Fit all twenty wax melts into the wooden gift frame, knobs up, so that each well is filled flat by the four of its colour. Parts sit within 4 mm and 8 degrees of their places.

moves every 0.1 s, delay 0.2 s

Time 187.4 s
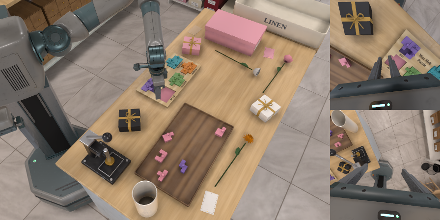C555 R388687342500600500411500455128e307638324 L494766453500600501480499598024e478674530

L522499431499499499500
L522499431
L522499431
L522498430500499500500
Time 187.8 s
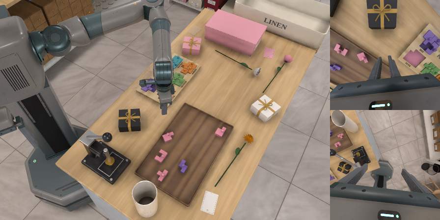C555 R388687342500600500411500455128e307638324 L501766431500600500479500598024e490689512

L522498430
L522499431500499499500
L522499432500499499500
L521499434
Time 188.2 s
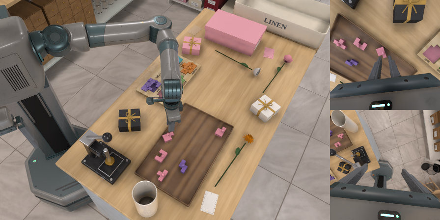C555 R388687342500600500411500455128e307638324 L509766408499600500478499597024e496702489

L519500438
L517502444499499499500
L515506452
L513510462
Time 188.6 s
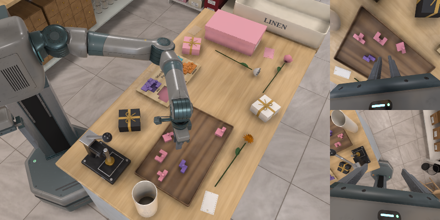C555 R388687342500600500411500455128e307638324 L516766387499600501477499597024e497709467

L509515474
L506517485
L502515493
L500511498
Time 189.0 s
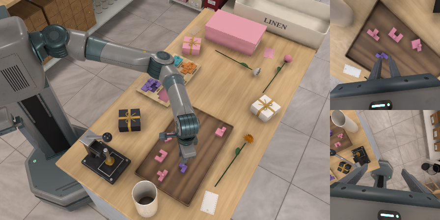C555 R388687342500600500411500455128e307638324 L520770375499600500476499597024e495712456

L499506499500500499500
L499502500
hold
hold
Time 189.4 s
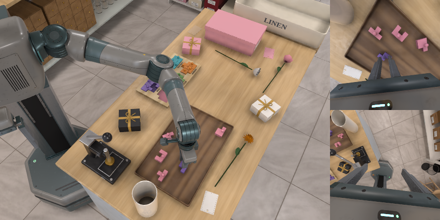C555 R388687342500600500411500455128e307638324 L521774374500600500476500597024e495713455

hold
L499500501
L499504501
L499509501500500500496
L498512500
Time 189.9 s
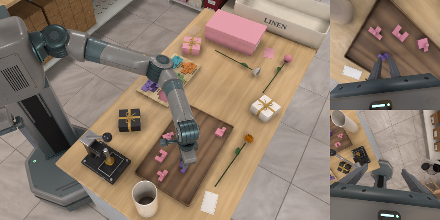C555 R388687342500600500411500455128e307638324 L521774374500600500476500597024e495714455

L498511500
L499508500
hold
L499501501
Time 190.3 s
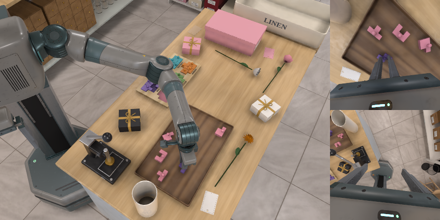C555 R388687342500600500411500455128e307638324 L521778374500600500476499597020e494715455

L498500501500500499488
hold
hold
hold
